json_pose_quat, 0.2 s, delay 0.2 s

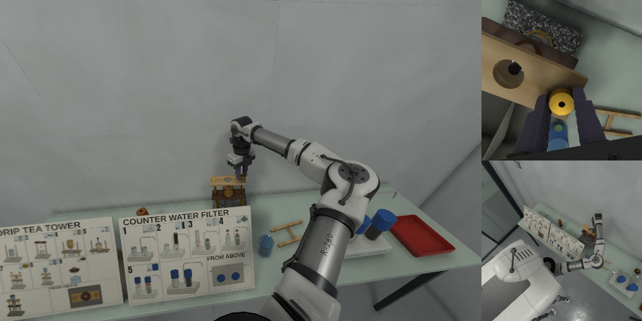R 793 11 252, 0 0 -100, 67 -74 0, 25. Base. Camera 258 2 700, 82 2 -57, 2 -100 0
{"arm": {"position": [0.793, 0.011, 0.252], "rotation": [0.001, 0.933, 0.361, 0.000], "gripper": 0.025}, "base": [0.000, 0.000, 0.000]}

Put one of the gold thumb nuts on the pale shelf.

{"arm": {"position": [0.793, 0.011, 0.250], "rotation": [0.001, 0.948, 0.317, 0.000], "gripper": 0.040}}
